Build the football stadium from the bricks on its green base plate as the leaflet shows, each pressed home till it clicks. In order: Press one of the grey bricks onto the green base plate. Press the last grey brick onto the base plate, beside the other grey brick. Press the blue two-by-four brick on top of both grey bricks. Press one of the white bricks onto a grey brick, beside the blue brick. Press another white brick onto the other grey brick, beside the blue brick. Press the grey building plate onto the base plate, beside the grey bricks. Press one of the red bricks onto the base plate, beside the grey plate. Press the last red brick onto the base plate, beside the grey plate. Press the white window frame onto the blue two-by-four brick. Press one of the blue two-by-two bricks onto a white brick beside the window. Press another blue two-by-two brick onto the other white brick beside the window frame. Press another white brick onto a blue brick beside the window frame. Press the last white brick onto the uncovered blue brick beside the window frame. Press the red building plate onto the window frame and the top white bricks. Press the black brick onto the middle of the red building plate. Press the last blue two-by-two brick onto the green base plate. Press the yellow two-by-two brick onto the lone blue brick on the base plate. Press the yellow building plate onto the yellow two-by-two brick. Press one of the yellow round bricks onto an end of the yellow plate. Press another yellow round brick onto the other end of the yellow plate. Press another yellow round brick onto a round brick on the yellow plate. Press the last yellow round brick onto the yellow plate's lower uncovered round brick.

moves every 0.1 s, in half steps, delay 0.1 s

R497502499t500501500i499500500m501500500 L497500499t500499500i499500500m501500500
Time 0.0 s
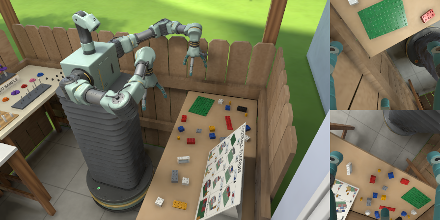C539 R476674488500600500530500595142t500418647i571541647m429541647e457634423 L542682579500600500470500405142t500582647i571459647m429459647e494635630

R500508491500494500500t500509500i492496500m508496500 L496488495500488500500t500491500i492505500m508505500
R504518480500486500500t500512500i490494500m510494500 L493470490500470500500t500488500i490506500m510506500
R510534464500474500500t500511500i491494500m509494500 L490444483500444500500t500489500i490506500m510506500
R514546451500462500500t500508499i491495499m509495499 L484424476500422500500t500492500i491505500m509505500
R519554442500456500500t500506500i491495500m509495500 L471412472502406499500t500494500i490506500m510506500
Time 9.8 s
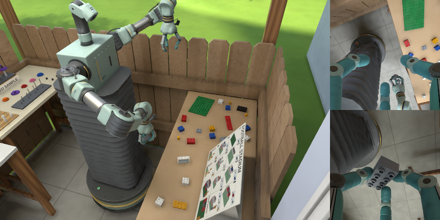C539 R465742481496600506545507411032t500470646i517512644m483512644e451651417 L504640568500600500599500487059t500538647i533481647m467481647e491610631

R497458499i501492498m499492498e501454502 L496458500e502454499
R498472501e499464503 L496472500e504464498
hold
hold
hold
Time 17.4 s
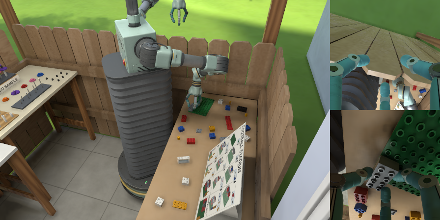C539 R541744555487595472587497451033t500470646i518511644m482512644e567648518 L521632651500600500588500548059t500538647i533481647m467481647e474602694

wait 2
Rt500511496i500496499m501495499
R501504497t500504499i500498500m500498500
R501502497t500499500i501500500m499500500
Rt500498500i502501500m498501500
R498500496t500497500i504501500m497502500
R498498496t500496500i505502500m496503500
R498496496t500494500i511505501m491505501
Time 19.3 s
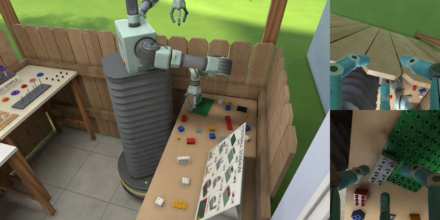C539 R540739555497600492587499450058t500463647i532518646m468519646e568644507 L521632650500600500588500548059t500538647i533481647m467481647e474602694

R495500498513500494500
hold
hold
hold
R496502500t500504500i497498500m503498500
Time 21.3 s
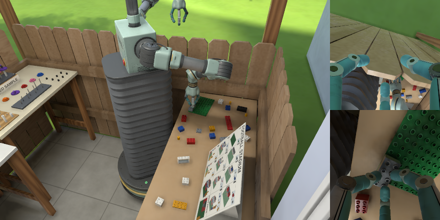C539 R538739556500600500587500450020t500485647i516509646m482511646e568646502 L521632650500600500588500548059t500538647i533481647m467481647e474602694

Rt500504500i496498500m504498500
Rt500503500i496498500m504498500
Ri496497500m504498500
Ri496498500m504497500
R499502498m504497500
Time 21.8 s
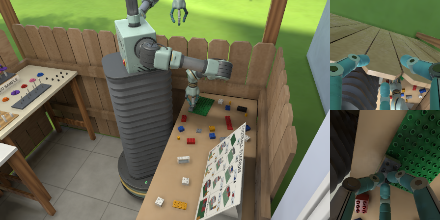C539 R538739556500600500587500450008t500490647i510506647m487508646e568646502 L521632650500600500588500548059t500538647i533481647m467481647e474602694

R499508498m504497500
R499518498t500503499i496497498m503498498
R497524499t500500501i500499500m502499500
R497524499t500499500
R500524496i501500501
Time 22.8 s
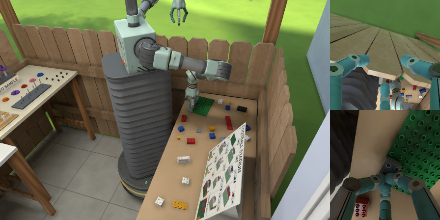C539 R538741556500600500587500450000t500493645i507505646m493505646e567648502 L521632650500600500588500548059t500538647i533481647m467481647e474602694

Rt500494504i503500502m497500503
R502526495m496500503
Rt500493504i504500502
Rt500492504i504500502
Rm495501503
R501500497500500500500t500487505i509503503m490503503
R501488497t500476504i518508502m481509502
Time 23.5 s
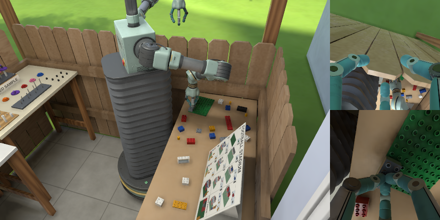C539 R538741556500600500587500450000t500493645i507504646m494504646e567648502 L521632650500600500588500548059t500538647i533481647m467481647e474602694

R500476496t500465502i528514501m471515501
R502464490t500475498i530517498m469518498
R504458480499502498500t500483497i520513498m480513498
R518464458499510498500t500493498i509507499m491506499
R531478436500518500500i501502500m499501500
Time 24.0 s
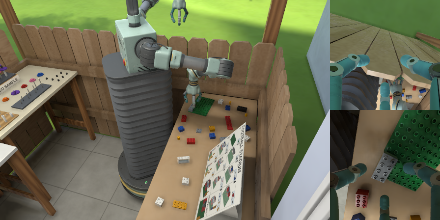C539 R539735554500600500587500450074t500456647i539522646m460522646e568644501 L521632651500600500588500548059t500538647i533481647m467481647e474602694

R545490418500526500500t500500501
R547500413500530500500t500501500
R546504411500532500500t500501500m501500500
R547506413500534500500
R545506414500534500500
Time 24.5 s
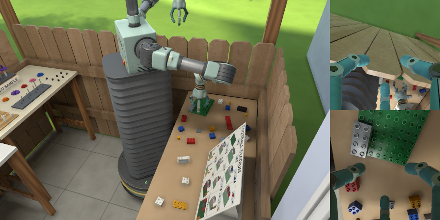C539 R549733537500600500575500434074t500455646i539522646m461522646e566639481 L521632650500600500588500548059t500538647i533481647m467481647e474602694

R545508414499534498500
R545508414499532498500
R545510414499532498500
R546508416500532500500
R546508416500534500500
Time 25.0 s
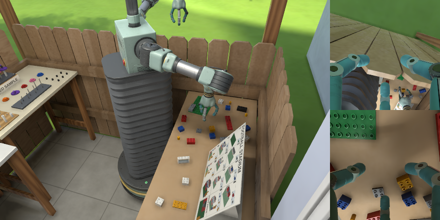C539 R559734519500600500556500417074t500455646i539522646m461523646e557637462 L521632650500600500588500548059t500538647i533481647m467481647e474602694

R546508416500534500500e464484444
R545508414499534498500
R545508414499532498500
R545508414500532500500
R546508416500532500500
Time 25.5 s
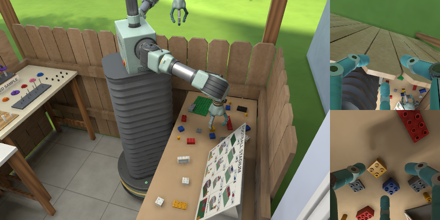C539 R570736500500600500534500406074t500455646i539522646m461523646e549635449 L521632650500600500588500548059t500538647i533481647m467481647e474602694

R546508416500534500500
R546508416499532498500
R543508418499530498500
R535506434499520498500
R522504454500512500500
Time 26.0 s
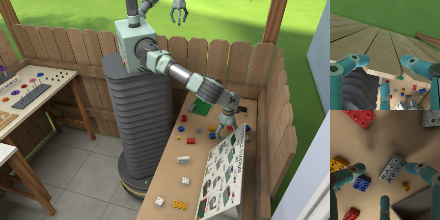C539 R580737482500600500510500401074t500455646i539522646m461523646e543635442 L521632650500600500588500548059t500538647i533481647m467481647e474602694

R511502477
hold
R499500498499500498500
hold
hold
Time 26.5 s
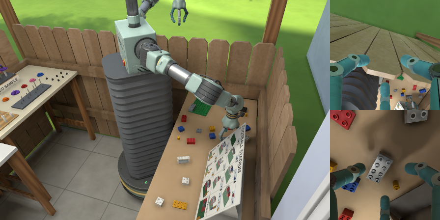C539 R583737477500600500507500400074t500455646i539522646m461523646e541635441 L521632650500600500588500548059t500538647i533481647m467481647e474602694

R494524505500498500500t500504500i497498500m504498500
R488544508t500512500i490494500m510494500
R488554508t500512500i490494500m510494500
R494544505t500512500i490494500m510494500e517518521
R498528501t500504500i493496500m507496500
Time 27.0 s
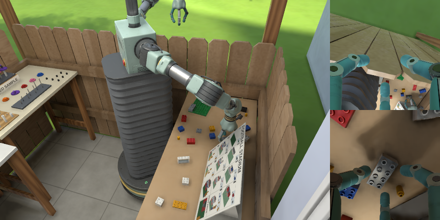C539 R581744478500600500508500400054t500466646i531517646m469518647e543638443 L521632650500600500588500548059t500538647i533481647m467481647e474602694

R498516501t500503499i495498499m505497499
R496510500t500507498i491495497m509495497
Rt500512497i487492495m513492495
Rt500511497i489493496
Rt500512496i492493496
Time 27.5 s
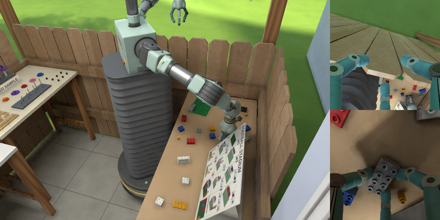C539 R581747479500600500508500400036t500471646i520514645m480514645e544639445 L521632650500600500588500548059t500538647i533481647m467481647e474602694

Ri494493497m507493497
hold
hold
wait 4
R498492501
R498482501
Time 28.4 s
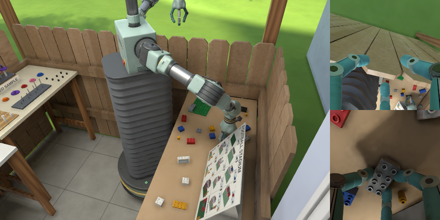C539 R581747479500600500508500400034t500472646i518514644m482514644e544639445 L521632650500600500588500548059t500538647i533481647m467481647e474602694

R500464500
R498452501
R494446514500498500500
R485448534500494500500
R471460574501482502500
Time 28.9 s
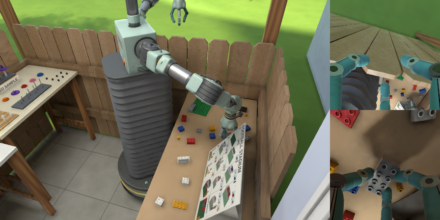C539 R581738480500600500508500400034t500471646i518514644m482514644e542635442 L521632650500600501588500548059t500538647i533481647m467481647e474602694

R461474608501468502500
R451488634501458502500e554500556
R448496640501454502500e563500572
R446500641504452503500
R447502639504452503500
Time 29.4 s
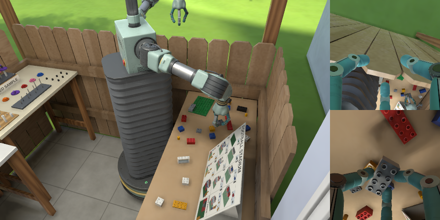C539 R572734504499600500534501406034t500471646i518514644m482514644e549634449 L521632650500600500588500548059t500538647i533481647m467481647e474602694

R447504639504452503500
R446504637504454503500
R447502639504454503500
R447502639504454503500
R447502639504452503500
